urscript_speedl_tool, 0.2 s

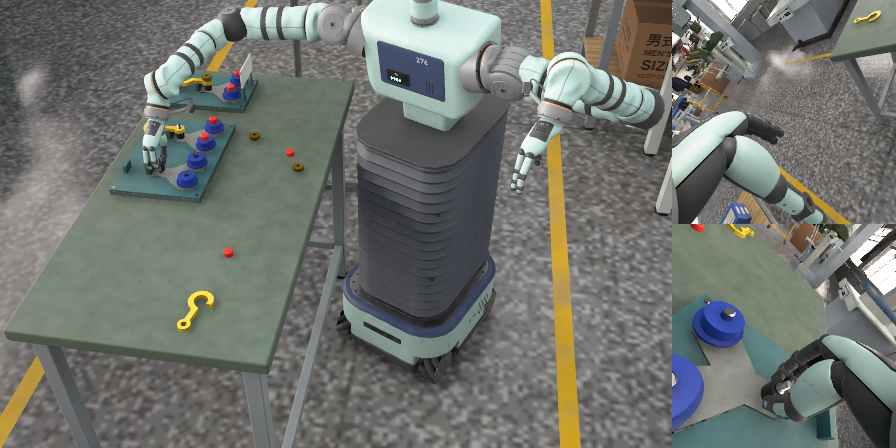R -479 1176 1574, 5 100 -3, -39 -1 -92, 15, tips 12 24 105, 17 51 106, 4 51 105. L 356 934 1196, 0 100 0, 58 0 82, 81, tips 13 10 103, 18 -89 104, 3 -89 105. Base. Camera 2022, -1 66 75, 100 2 0

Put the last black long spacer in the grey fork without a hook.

speedl(in_tool([-0.004, -0.002, 0.032, 0.00, 0.00, 0.00]), a=5) # right
rq_move(251) # right
set_thumb([-0.006, -0.048, 0.013]) # right
set_index([0.002, 0.034, 0.012]) # right
set_middle([-0.001, 0.015, 0.007]) # right
speedl(in_tool([0.000, 0.000, 0.000, 0.00, 0.00, 0.00]), a=5) # left
rq_move(0) # left
set_thumb([0.000, 0.000, 0.000]) # left
set_index([0.000, 0.000, 0.000]) # left
set_middle([0.000, 0.000, 0.000]) # left
set_base([0.000, 0.000, 0.00])
